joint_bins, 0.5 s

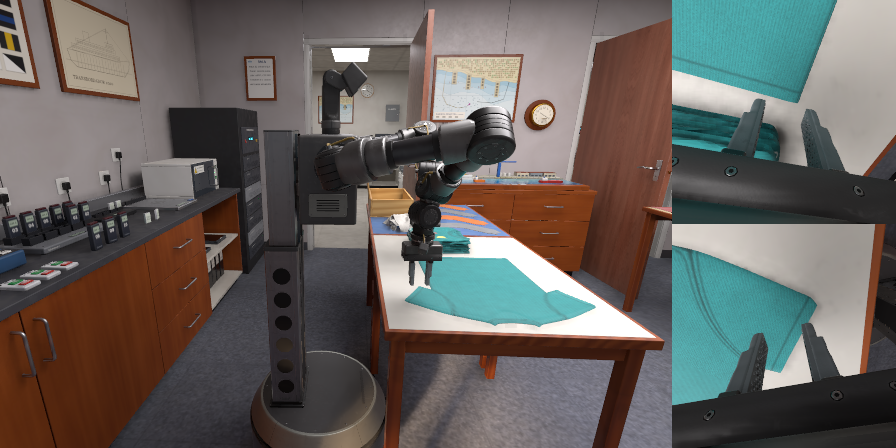R joints 108 25 -137 144 -51 -19 -76, 324 -235 65, 0 0 -100, -100 -3 0, 36. L joints 104 12 -124 119 -57 -1 104, 420 119 67, 0 0 -100, -100 -2 0, 38. Torso joints 699. Base. Camera 78 -1188 509, -1 96 -27, 100 1 0

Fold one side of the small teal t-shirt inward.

88 139 149 121 100 108 138 84 110 122 120 116 134 114 111 82 130 128 128 128
